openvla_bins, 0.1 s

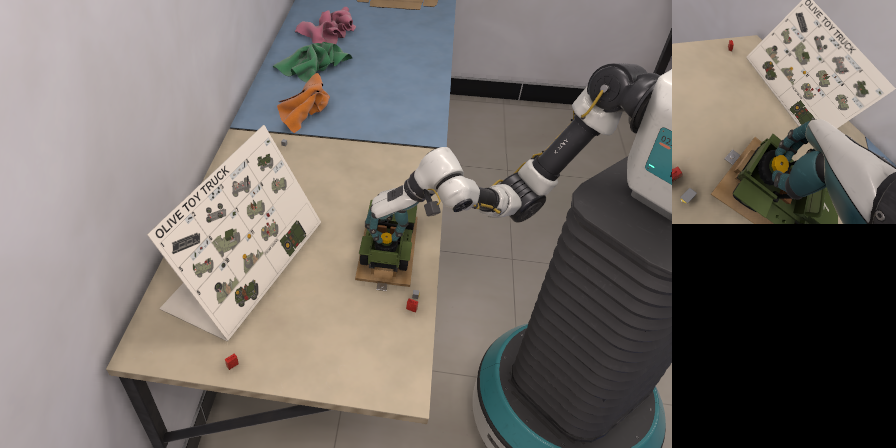R 118 29 1382, 1 72 69, -100 -5 7, 18, tips 14 30 124, 24 63 125, 6 63 125, -10 40 63, -21 39 56. Base. Camera 1877, -1 -72 -70

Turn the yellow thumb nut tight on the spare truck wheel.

128 128 128 128 151 149 8 128 128 128 128 128 128 128 128 128 128 128 127 128 128 128 128 128 128
